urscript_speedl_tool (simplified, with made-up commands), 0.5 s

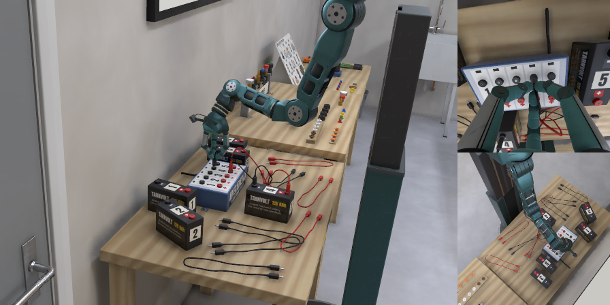R -4 759 1756, 0 100 1, 81 0 59, 7, tips 0 -11 153, 10 6 153, -12 7 153. Base. Camera 888, 3 39 92, 100 -6 0

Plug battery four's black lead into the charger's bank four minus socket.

speedl(in_tool([0.000, 0.001, 0.016, 0.00, 0.00, 0.00]), a=5)
rq_move(255)
set_thumb([0.000, 0.014, 0.001])
set_index([-0.014, -0.008, -0.001])
set_middle([0.016, -0.010, 0.000])
set_base([0.000, 0.000, 0.000])
